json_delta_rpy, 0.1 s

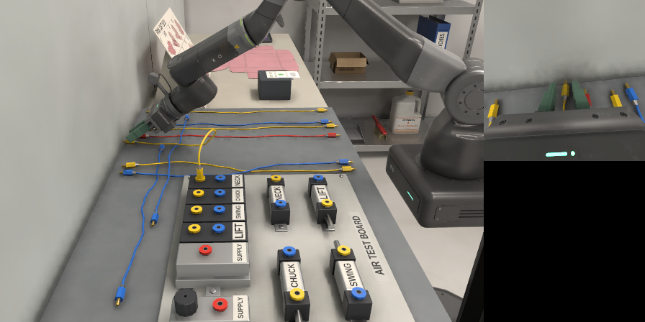R 836 -203 29, 82 -2 -58, -3 -100 0, 27. Base. Camera 571 898 524, -2 -88 -47, -100 2 0

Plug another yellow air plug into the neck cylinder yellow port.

{"arm": {"position": {"x": 0.1, "y": 0.2, "z": -3.7}}}
